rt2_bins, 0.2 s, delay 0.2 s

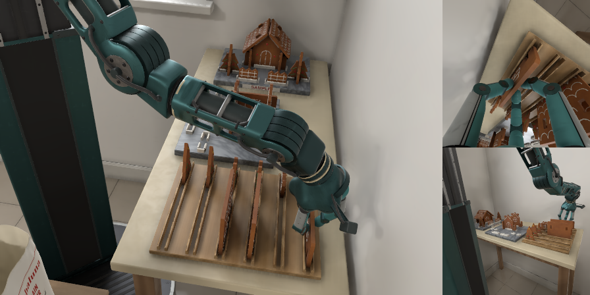R 490 346 73, -12 18 -98, -67 -74 -5, 14, tips 0 -15 153, 14 8 152, -13 7 153. Base. Camera 823 -107 658, -64 45 -62, 54 84 5

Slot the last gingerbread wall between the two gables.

0 128 128 134 128 128 128 255 128 135 124 121 124 123 136 123 122 128 128 128
